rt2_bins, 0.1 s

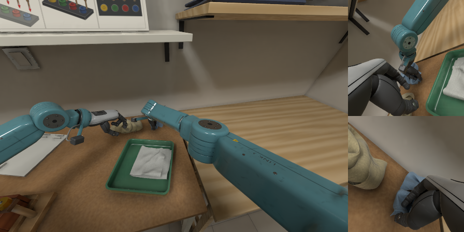R 729 -7 19, 1 0 -100, 99 -14 1, 8, tips 15 30 125, 16 63 125, 6 44 74. L 602 134 143, 17 -19 -97, -62 74 -26, 15, tips 15 -26 124, 15 -68 125, 6 -44 74. Base. Head -12 38. Camera 203 -18 499, 77 -16 -62, -21 -98 0

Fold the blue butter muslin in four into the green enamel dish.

0 128 128 128 128 128 128 233 128 128 128 128 128 128 128 128 128 128 128 128 128 128 128 214 128 128 128 128 128 128 128 128 128 128 128 128 128 128
